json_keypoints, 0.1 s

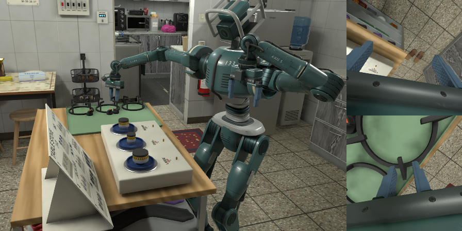R 333 -655 48, 12 6 -99, 43 -90 0, 30. L 289 284 297, 0 0 -100, 1 100 0, 110. Base. Camera 1191 970 632, -60 -72 -35, -78 62 4
{"right": {"points": [318.8, -662.6, 167.1, 321.8, -632.9, 48.2, 343.4, -677.8, 48.0]}, "left": {"points": [289.1, 283.7, 417.5, 289.8, 349.3, 297.8, 288.8, 219.3, 297.1]}, "base": [0.0, 0.0, 0.000]}

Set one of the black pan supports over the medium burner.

{"right": {"points": [318.8, -662.6, 153.1, 321.8, -632.9, 34.2, 343.4, -677.8, 34.0]}, "left": {"points": [289.1, 283.7, 417.4, 289.7, 349.3, 297.8, 288.8, 219.3, 297.1]}, "base": [0.0, 0.1, 0.000]}
